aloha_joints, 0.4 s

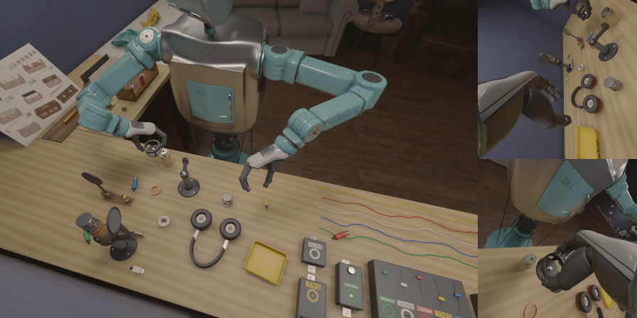R joints 68 37 -50 103 107 -102 -67, 395 -145 180, 0 1 -100, -67 74 1, 51, tips 15 13 124, 21 79 125, 4 79 125. L joints 97 80 -86 123 89 -43 -25, 487 268 231, 39 3 -92, -44 88 -16, 42, tips 15 -18 125, 21 -75 126, 4 -76 125. Torso joints 283. Base. Camera 834 302 823, -58 -15 -80, -26 97 0
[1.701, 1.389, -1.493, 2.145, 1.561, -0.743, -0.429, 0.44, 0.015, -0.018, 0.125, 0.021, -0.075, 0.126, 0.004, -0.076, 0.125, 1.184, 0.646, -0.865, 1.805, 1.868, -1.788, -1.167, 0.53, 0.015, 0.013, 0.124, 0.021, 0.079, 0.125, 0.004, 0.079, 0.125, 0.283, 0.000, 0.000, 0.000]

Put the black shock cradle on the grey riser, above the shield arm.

[1.701, 1.390, -1.493, 2.147, 1.562, -0.742, -0.429, 0.44, 0.015, -0.018, 0.125, 0.021, -0.075, 0.126, 0.005, -0.076, 0.125, 1.558, 0.214, -1.334, 1.301, 2.002, -1.885, -1.778, 0.38, 0.015, 0.021, 0.123, 0.021, 0.074, 0.125, 0.004, 0.075, 0.125, 0.284, 0.000, 0.000, 0.000]
